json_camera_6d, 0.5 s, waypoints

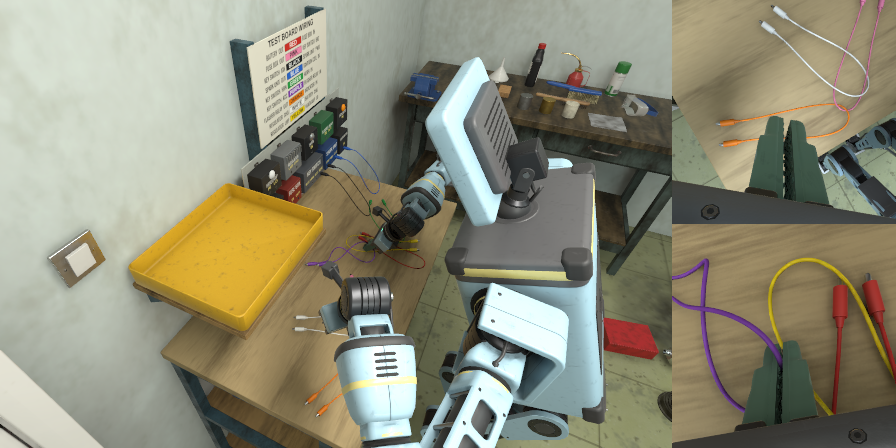R 108 79 1345, -55 41 73, 44 -60 67, 1. L 11 205 831, -18 40 90, 92 -25 30, 4. Base. Camera 981, 1 -75 -66
{"right": {"position": [0.108, 0.079, 1.345], "rotation": [-0.708, -0.689, -0.153, 0.440, -0.601, 0.667], "gripper": 0.001}, "left": {"position": [0.011, 0.205, 0.831], "rotation": [-0.347, -0.880, 0.323, 0.921, -0.254, 0.296], "gripper": 0.004}, "base": [0.000, 0.000, 0.000]}

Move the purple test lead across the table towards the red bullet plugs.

{"right": {"position": [0.108, 0.079, 1.346], "rotation": [-0.709, -0.689, -0.153, 0.440, -0.601, 0.667], "gripper": 0.029}, "left": {"position": [0.011, 0.205, 0.831], "rotation": [-0.347, -0.880, 0.323, 0.921, -0.254, 0.296], "gripper": 0.007}, "base": [0.000, 0.000, 0.000]}
